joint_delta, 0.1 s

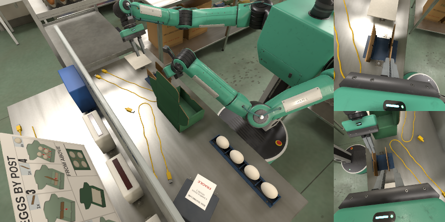R joints 76 43 -42 58 -83 111 -76, 700 -393 145, -5 58 -81, 100 8 0, 25. L joints 66 -12 -53 68 -118 82 -20, 615 -266 58, 5 -57 -82, -100 -9 1, 2. Torso joints 550. Base. Camera 967 360 726, -28 -52 -81, -87 49 -2

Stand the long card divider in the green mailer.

R499500500501500500500500 L513502519511505526506502 B500500500
